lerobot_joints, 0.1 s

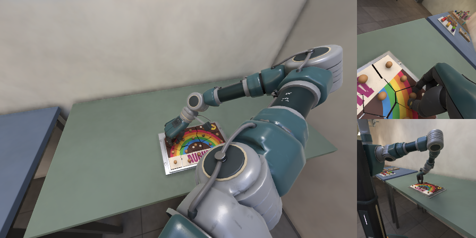R joints 53 105 -88 120 130 -35 -79, 302 -330 37, 2 5 -100, 49 87 5, 5, tips 16 33 125, 16 60 126, 6 45 65, -10 42 58, -21 41 52. Torso joints 715. Base. Head -55 49. Camera 96 -70 583, 38 -54 -75, -82 -57 0
{"j1.pos": 52.7, "j2.pos": 105.5, "j3.pos": -87.8, "j4.pos": 120.5, "j5.pos": 129.7, "j6.pos": -35.3, "j7.pos": -78.7, "grip.pos": 5, "thumb_x.pos": 15.5, "thumb_y.pos": 32.9, "thumb_z.pos": 125.0, "index_x.pos": 15.6, "index_y.pos": 60.0, "index_z.pos": 126.3, "middle_x.pos": 6.3, "middle_y.pos": 44.8, "middle_z.pos": 64.8, "ring_x.pos": -9.8, "ring_y.pos": 42.4, "ring_z.pos": 57.6, "little_x.pos": -21.2, "little_y.pos": 41.4, "little_z.pos": 52.1, "t1.pos": 714.7, "forward.pos": 0.0, "left.pos": 0.0, "turn_left.pos": 0.0, "pan.pos": -55.0, "tilt.pos": 48.7}

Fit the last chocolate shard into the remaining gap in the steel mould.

{"j1.pos": 53.0, "j2.pos": 106.3, "j3.pos": -86.8, "j4.pos": 121.0, "j5.pos": 129.6, "j6.pos": -36.2, "j7.pos": -77.8, "grip.pos": 8, "thumb_x.pos": 15.5, "thumb_y.pos": 30.4, "thumb_z.pos": 125.0, "index_x.pos": 15.2, "index_y.pos": 62.5, "index_z.pos": 126.3, "middle_x.pos": 6.2, "middle_y.pos": 44.3, "middle_z.pos": 64.9, "ring_x.pos": -9.9, "ring_y.pos": 42.3, "ring_z.pos": 57.3, "little_x.pos": -20.8, "little_y.pos": 40.7, "little_z.pos": 52.7, "t1.pos": 714.7, "forward.pos": -0.1, "left.pos": -0.2, "turn_left.pos": 0.0, "pan.pos": -55.0, "tilt.pos": 48.7}
